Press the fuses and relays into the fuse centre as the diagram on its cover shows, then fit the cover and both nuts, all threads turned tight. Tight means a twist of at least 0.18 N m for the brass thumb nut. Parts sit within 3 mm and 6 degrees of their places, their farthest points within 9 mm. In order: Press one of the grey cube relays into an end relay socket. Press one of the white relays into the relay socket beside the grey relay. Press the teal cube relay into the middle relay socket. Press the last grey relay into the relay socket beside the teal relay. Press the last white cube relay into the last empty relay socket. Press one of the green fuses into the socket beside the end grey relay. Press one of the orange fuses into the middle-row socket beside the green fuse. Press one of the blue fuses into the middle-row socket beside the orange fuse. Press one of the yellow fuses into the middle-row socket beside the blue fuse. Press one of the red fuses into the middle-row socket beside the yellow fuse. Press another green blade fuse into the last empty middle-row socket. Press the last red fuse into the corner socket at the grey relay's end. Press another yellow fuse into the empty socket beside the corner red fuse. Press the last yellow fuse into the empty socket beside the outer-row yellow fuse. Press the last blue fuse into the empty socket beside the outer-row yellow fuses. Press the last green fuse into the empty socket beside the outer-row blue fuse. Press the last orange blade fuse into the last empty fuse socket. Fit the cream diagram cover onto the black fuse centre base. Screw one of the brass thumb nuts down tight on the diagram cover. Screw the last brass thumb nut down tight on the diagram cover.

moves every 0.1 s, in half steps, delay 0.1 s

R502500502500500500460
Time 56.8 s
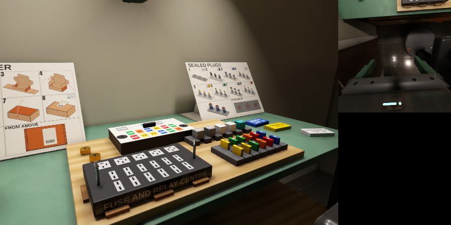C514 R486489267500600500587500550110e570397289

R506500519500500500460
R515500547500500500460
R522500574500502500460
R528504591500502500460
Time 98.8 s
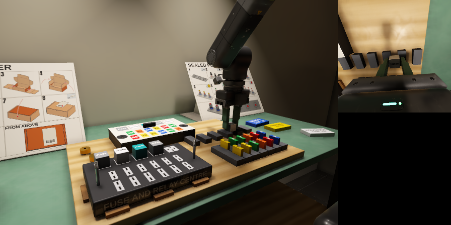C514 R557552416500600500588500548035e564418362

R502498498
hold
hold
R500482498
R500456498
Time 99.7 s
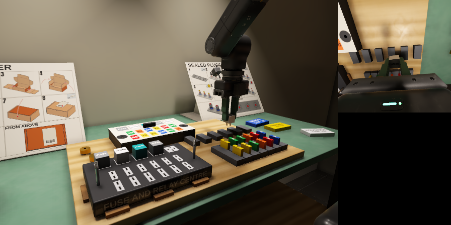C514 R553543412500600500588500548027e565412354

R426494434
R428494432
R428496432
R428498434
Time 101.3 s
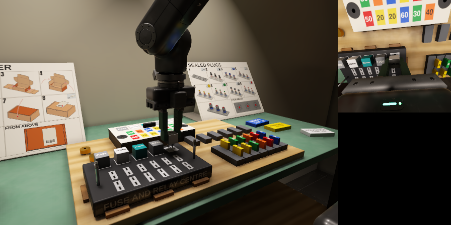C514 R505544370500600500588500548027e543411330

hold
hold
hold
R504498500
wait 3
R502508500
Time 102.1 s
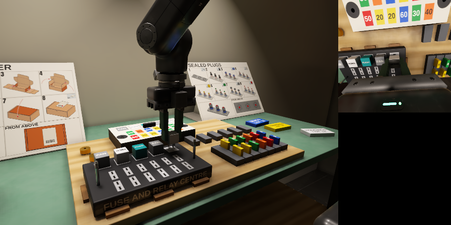C514 R505543370500600500588500548027e543411330

R502518500
R502524500
R502526500
R502534500
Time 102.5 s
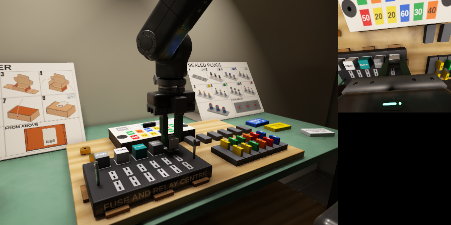C514 R505547370500600500588500548027e541412331

R502538500
R502520500
R502502498
R502498498
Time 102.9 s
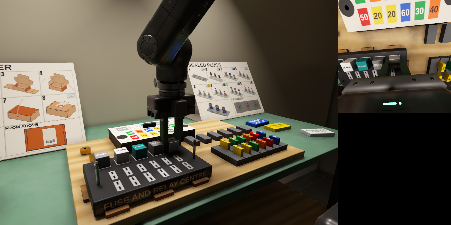C514 R505549370499600500588500548027e539413332

hold
hold
R502498500500500498510
R502498500500500498508
hold
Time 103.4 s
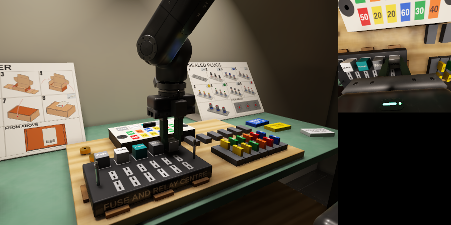C514 R505549370500600500588500548027e540413331

hold
R504486498
R504462500
R521448504
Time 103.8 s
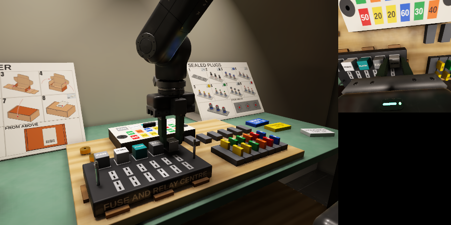C514 R505546370500600500588500548035e540413331

R550448513
R577460522
R589476526
R591490526
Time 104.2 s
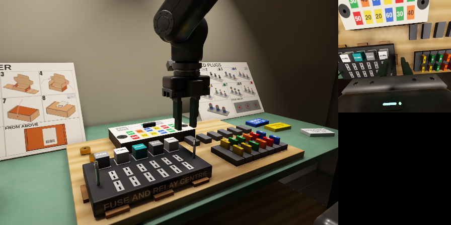C514 R517537374500600500588500548035e551406329

R591496526
R591500526
R593500526
R585500523
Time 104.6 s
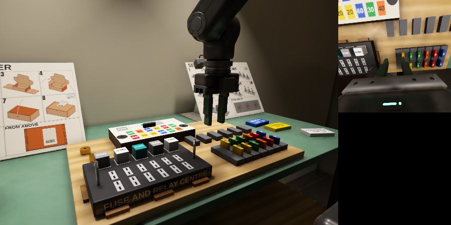C514 R536536379500600500588500548035e561403331

R569504520
R546508513
R521512506
R504510500
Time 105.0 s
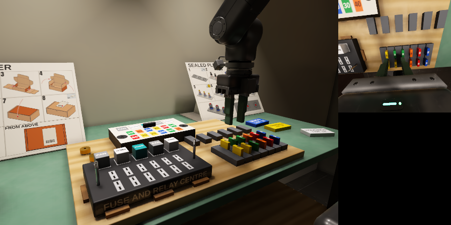C514 R549537383500600500588500548035e567402334

R500506498
hold
hold
hold
R500510500500500500485
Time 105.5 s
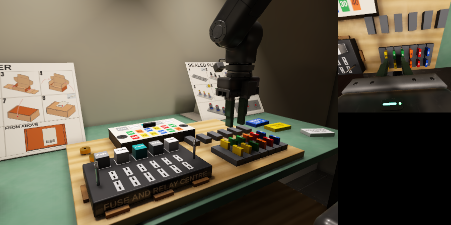C514 R549539383500600500588500548035e566403335

R500522500
R502528498
R502528498
R500526498
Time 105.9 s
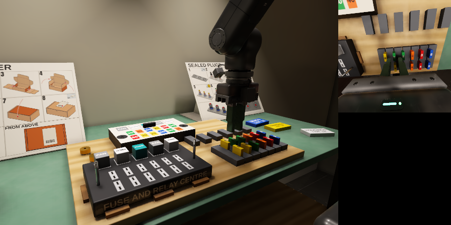C514 R549544383500600500588500548020e564405338

R500526500
R502526500
R502526498
R500522498
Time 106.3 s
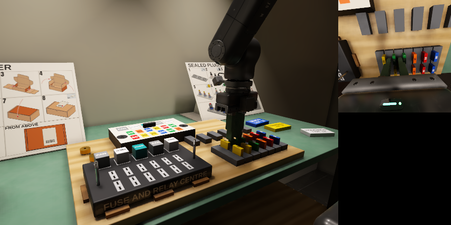C514 R549550383500600500588500548020e560408342

R500516498
hold
R502500500
hold
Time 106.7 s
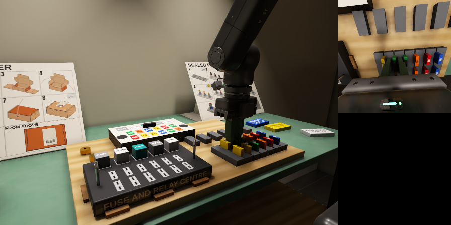C514 R549552383500600500588500548020e558410345

hold
R500500498500500500480
hold
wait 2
R502494500
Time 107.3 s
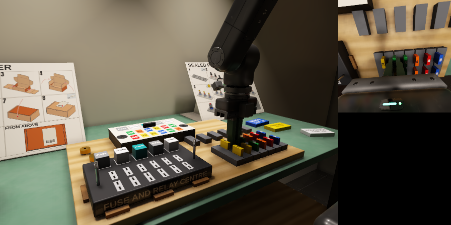C514 R549553383500600500588500548008e558410345

R500470498
R493444495
R470436479
R441442462
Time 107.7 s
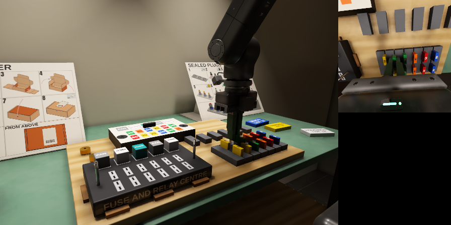C514 R549546383500600500588500548008e561406340

R420464451
R411486446
R407498444
R407500444
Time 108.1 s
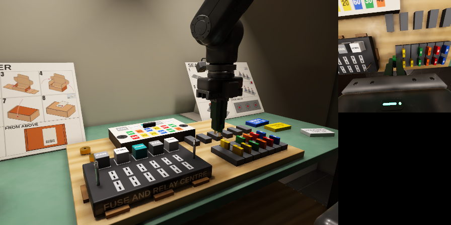C514 R533538373501600500588499548008e560403329

R407500442
R407500444
R407500444
R409502444
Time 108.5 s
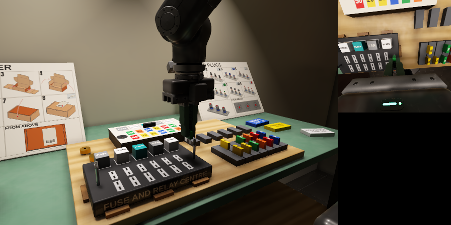C514 R512538361501600500588499548008e551405323

R409502444
R409502444
R409504444
R414508447
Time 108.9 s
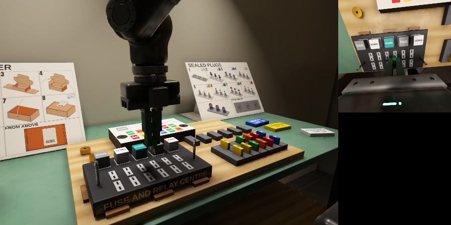C514 R492539349501600500588499548008e541409317

R431514459
R455520473
R480518486
R495514494
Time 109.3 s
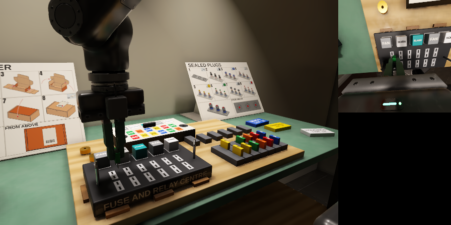C514 R476542340501600500588499548008e531414313

hold
hold
R502498502
hold
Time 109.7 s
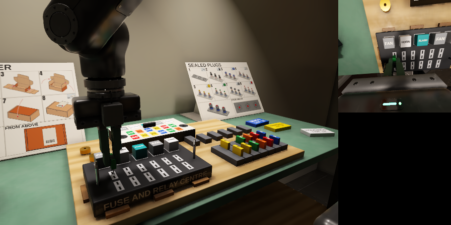C514 R476544340500600500588500548008e530415313

hold
hold
R504508500
R504518500
R502526500
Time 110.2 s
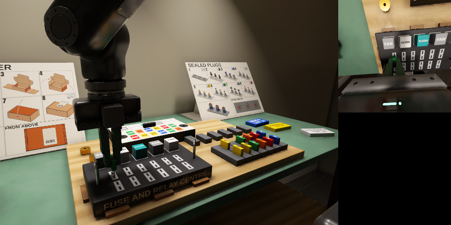C514 R476545340501600500588500548008e529416313

R502528500
R502532498
R502534498
R502520500
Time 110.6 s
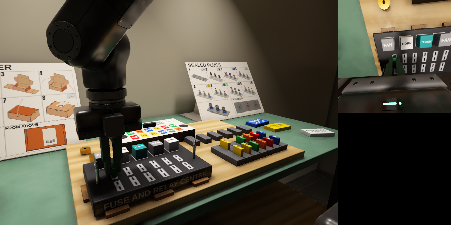C514 R476549340500600500588500548008e527418313

R502502500
R502500500
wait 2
R502500500498500500512
hold
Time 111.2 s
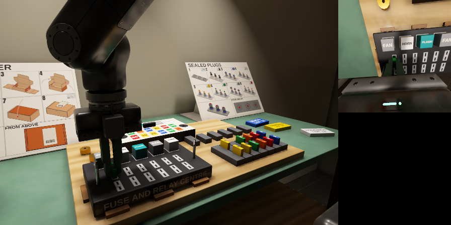C514 R476549340500600500588500548008e527418313

hold
R502500500500500500500
R502498500
hold
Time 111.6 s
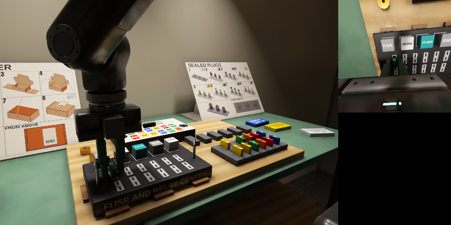C514 R476549340500600500588500548020e526418313

R502484500
R502462500
R521456510
R553472528
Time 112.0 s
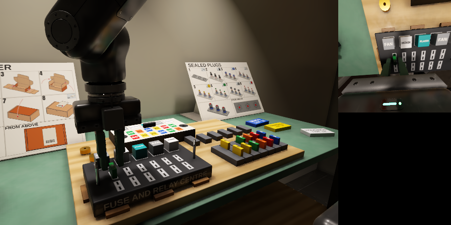C514 R476544340500600500588500548020e529416313

R578488546
R586496551
R590498552
R590498552
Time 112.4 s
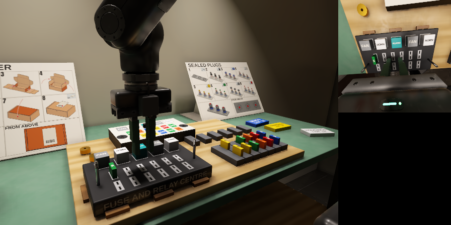C514 R492542349500600500588500548020e538410317

R590500550
R590500550
R588498552
R588498552
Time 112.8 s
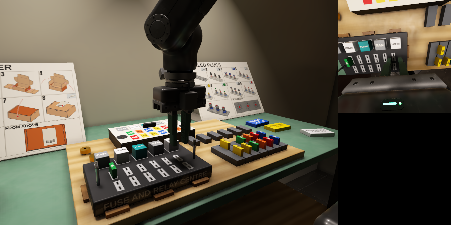C514 R512542361500600500588500548020e547407323

R588500551
R590500550
R590500552
R588500552
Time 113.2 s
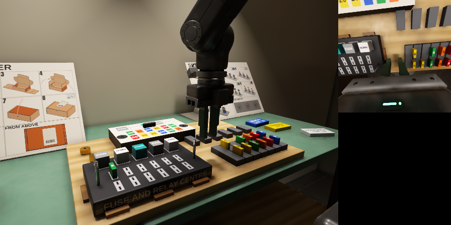C514 R531542372500600500588500548020e555405329

R588500551
R588502551
R588508551
R586514551
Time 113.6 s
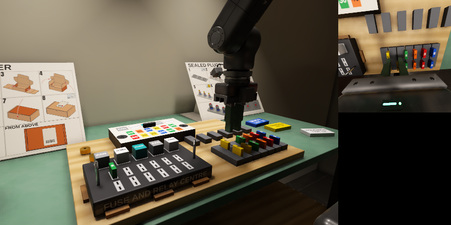C514 R550543383500600500588501548020e564404337

R569524543
R541540526
R517542508
R504530502
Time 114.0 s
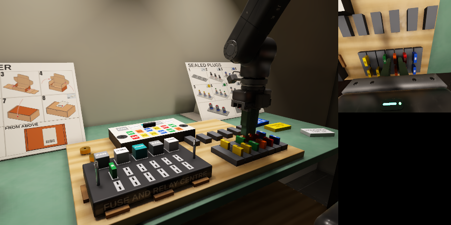C514 R562549390500600500588500548020e568408347

R500516500
hold
hold
R502498498
hold
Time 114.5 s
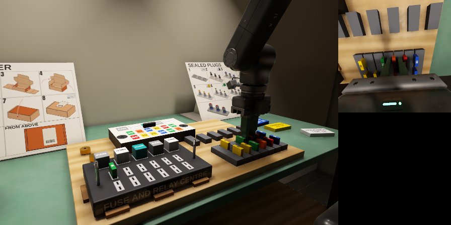C514 R563552390500600500588500548020e566410351

R500500498500500500480
R500500498
hold
hold
hold
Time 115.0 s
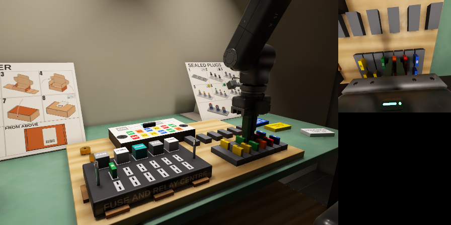C514 R562553390500600500588500548008e566410351

hold
R500482498
R498456496
R483436488
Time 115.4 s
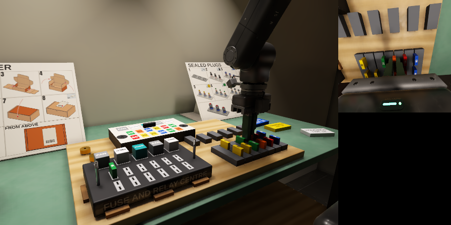C514 R562550390500600500588500548008e566409350

R456432471
R431444457
R418460449
R412476448
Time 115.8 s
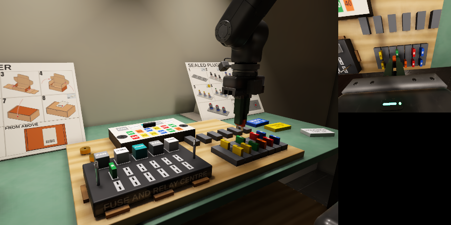C514 R551537384501600500588499548008e568403336

R409484446
R409490446
R409494446
R409498446
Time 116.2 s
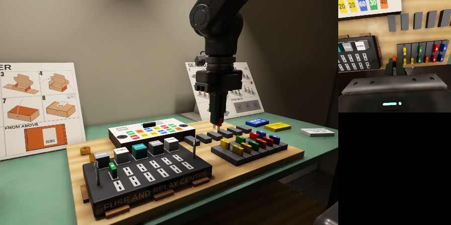C514 R529534371501600500588499548008e561401325

R409500446
R407500446
R409502444
R409504444
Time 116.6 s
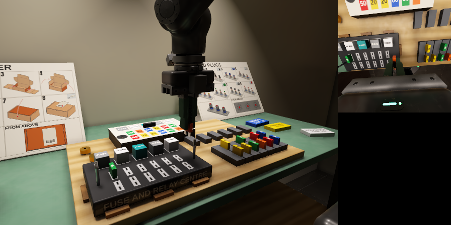C514 R512534361501600500588499548008e555403321

R409506446
R410510448
R412518448
R426528454
